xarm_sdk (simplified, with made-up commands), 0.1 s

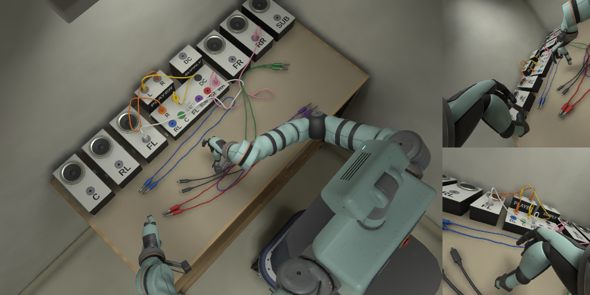R 559 86 72, 14 35 -93, 93 -37 0, 48, tips 13 -2 104, 13 80 104, 5 36 63. L 475 387 230, 23 -13 -97, -84 48 -26, 12, tips 14 -22 90, 14 -57 91, 5 -37 62. Base. Camera 216 390 1421, 23 -25 -94, -73 -68 0
right.set_servo_cartesian([558.7, 86.1, 72.1, -180.0, -22.3, 68.4])
right.set_gripper_position(505)
right.move_thumb(12.9, -2.1, 104.0)
right.move_index(12.9, 80.3, 104.4)
right.move_middle(5.4, 36.5, 62.6)
left.set_servo_cartesian([474.7, 386.8, 230.4, -164.8, 0.2, -119.5])
left.set_gripper_position(129)
left.move_thumb(14.1, -22.2, 90.4)
left.move_index(14.2, -57.4, 91.4)
left.move_middle(5.3, -36.6, 62.4)
base.move(0.0, 0.0, 0.0)

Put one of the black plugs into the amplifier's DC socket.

right.set_servo_cartesian([542.0, 124.3, 61.1, -179.8, -29.4, 64.8])
right.set_gripper_position(507)
right.move_thumb(13.0, -2.2, 104.0)
right.move_index(13.0, 80.4, 104.4)
right.move_middle(5.4, 36.5, 62.7)
left.set_servo_cartesian([474.6, 386.6, 230.2, -164.9, 0.2, -119.5])
left.set_gripper_position(133)
left.move_index(14.4, -57.2, 91.0)
left.move_middle(5.3, -36.6, 62.5)
base.move(-0.1, -0.1, 0.0)
